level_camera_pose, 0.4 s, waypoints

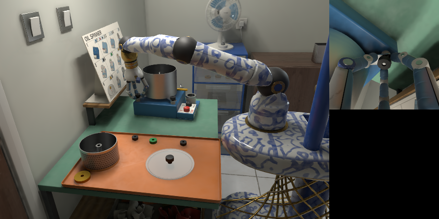R -150 487 1164, 9 99 10, -98 7 18, 30, tips 0 -23 147, 20 12 147, -20 12 147. Base. Camera 594, -2 44 90, 100 4 0
R463622541509599510402507518030t500500500i500500500m500500500 B500500500

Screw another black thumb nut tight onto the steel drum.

R463622541509599510402507519024t500504500i497498500m504497500
